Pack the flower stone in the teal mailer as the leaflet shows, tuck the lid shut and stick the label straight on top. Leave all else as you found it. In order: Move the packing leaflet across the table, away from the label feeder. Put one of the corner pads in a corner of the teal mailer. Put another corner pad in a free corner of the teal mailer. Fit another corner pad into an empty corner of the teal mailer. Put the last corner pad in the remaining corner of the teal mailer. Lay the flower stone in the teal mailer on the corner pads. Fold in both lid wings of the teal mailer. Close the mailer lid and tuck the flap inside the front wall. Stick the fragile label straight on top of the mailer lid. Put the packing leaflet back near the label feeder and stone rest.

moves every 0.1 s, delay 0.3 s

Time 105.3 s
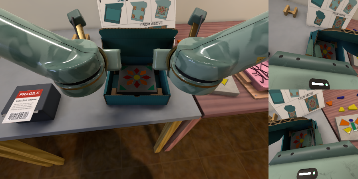C552 R527564333503554584600500496013e588499289 L478564333500553585600498501003e414500292 E500552

hold
R505495491497499500500 L501500499500500500504
R509489481494498500500
R502479474491498500500
R491470471489498500500
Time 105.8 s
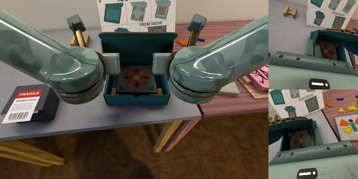C552 R527565332503553585600499496013e588497288 L478565333501552585600499500003e416497291 E500552

R480465474487498500500
R473463480486498499500
R471461489486498499500
R472459497486497500500e485485493
R477462510487497500500
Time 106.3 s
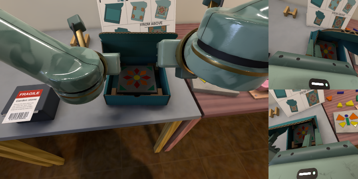C552 R524553320500567575600499500012e592491281 L478565333500552585600499500002e416497291 E500552

R482468522490497500500
R489486527494498500500
R495504525
R498507515500500501500
R500502505
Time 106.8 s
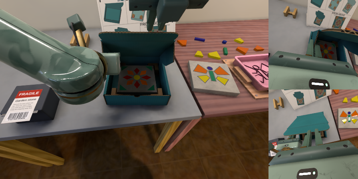C552 R511532322498583556600498505012e583484279 L478564333500552585600499500002e416497291 E500552

hold
hold
R502506491
R503513482
R502517480
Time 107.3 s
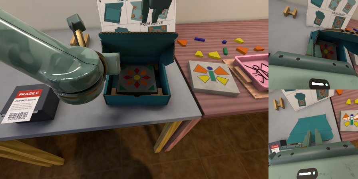C552 R510533329498584554600499506012e581486282 L478564333500552585600499500002e416497291 E500552

R500518483
R500521487
R501525491499501500500
R501527495
R501526498499500500500
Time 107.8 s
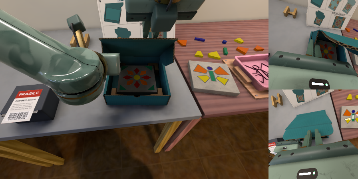C552 R510540322497583555600500506012e583487283 L478565333501552585600499500002e416497291 E500552

R501527499
R501528499
R502525502
L505488506497499494504
hold
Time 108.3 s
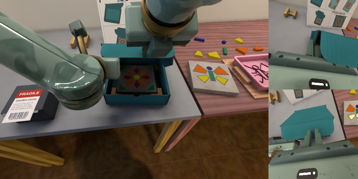C552 R510549319496582556600501505012e582491286 L477567332500550586600503499003e418497292 E500552

L506485507
hold
R502518504
hold
hold
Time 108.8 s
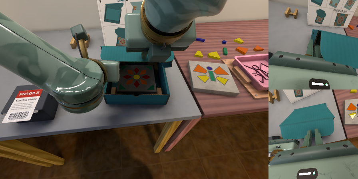C552 R510551318497582557600501505012e582491287 L477568332499551586600505498003e419497292 E500552

hold
R503512505 L506486505
R502505506
R501499507
R500495506 L502492501498498495500e497494495
R500493505 L501493500501498496504e509484492
R501492503 L501494500504498498500e518478491
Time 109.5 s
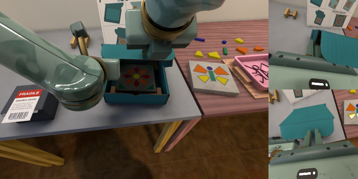C552 R510549319497583556600500505012e583490285 L478566333501551586600503498003e417497292 E500552

R501492502 L501495501505499499500e524476489
R500494501 L500495501505500500500e526477487
R500497500 L499496500504500500500e516486492
Le506495497
hold
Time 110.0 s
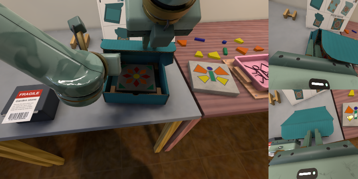C552 R510545321497584555600500505012e583489284 L478564334501547588600499499003e426487286 E500552

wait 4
L501498499
hold
hold
R500495501500501500500
R500490502 L500498499501500500511
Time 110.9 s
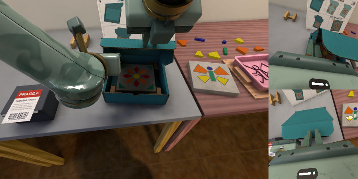C552 R510544321497584555600500505012e583489284 L478564334501546589600499500002e427486286 E500552

R500488502500501500500
R499490502500501501500
R499494502500501501500 L500500499500501501500
L500501498500502502500
L499503498499504503500e502495496
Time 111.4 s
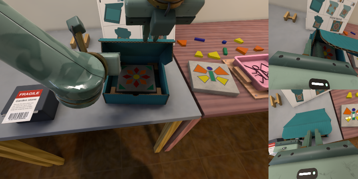C552 R510540323498584555600500503012e583488283 L478563334501545589600499500014e427485286 E500552

L498504498499505504500e504493494
L499502498499503503500e502495496
hold
hold
hold
